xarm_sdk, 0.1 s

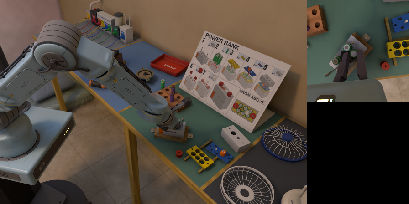R 642 181 71, 39 48 -79, 78 -63 0, 20. Base. Camera 706 -486 725, -18 76 -63, 97 23 0
arm.set_servo_cartesian([641.7, 181.1, 71.4, -179.8, -38.2, 50.7])
arm.set_gripper_position(235)
base.move(0.0, 0.0, 0.0)

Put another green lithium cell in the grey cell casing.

arm.set_servo_cartesian([641.5, 182.0, 83.4, -179.8, -38.2, 50.7])
arm.set_gripper_position(378)
base.move(0.0, -0.1, 0.0)
